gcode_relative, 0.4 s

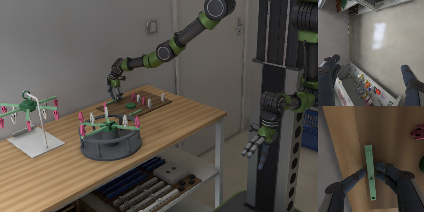R 251 -876 25, 0 0 -100, 1 100 0, 21, tips 0 -19 145, 12 18 147, -12 18 146. L 431 220 124, 71 0 -71, -71 0 -71, 126, tips 0 75 145, 12 -74 147, -12 -74 147. Base. Camera 1574 922 955, -62 -67 -41, -71 70 -5

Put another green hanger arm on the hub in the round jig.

T1 G91 G1 X0.2 Y-0.3 Z0.3 A0.0 B0.0 C0.0 S0.0
T1 M100 (thumb) 0.0 6.5 0.0
T1 M100 (index) 0.0 -5.2 -0.7
T1 M100 (middle) 0.0 -6.2 0.1
T2 G91 G1 X-0.2 Y0.3 Z0.0
